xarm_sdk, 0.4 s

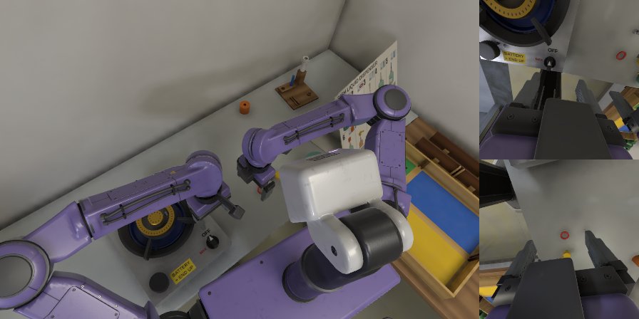R 343 -99 172, 1 0 -100, 98 20 1, 94. L 300 55 214, -9 -3 -100, 20 -98 1, 69. Base. Camera 48 157 950, 43 -29 -86, -49 -87 5
right.set_servo_cartesian([343.2, -99.0, 172.4, 179.7, 0.0, 101.4])
right.set_gripper_position(850)
left.set_servo_cartesian([299.9, 55.1, 213.9, 179.4, 5.6, 11.3])
left.set_gripper_position(623)
base.move(0.0, 0.0, 0.0)

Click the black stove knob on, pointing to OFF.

right.set_servo_cartesian([343.4, -99.0, 172.2, 179.7, 0.0, 101.4])
left.set_servo_cartesian([315.9, 42.8, 232.6, 179.8, 3.2, 11.3])
left.set_gripper_position(849)
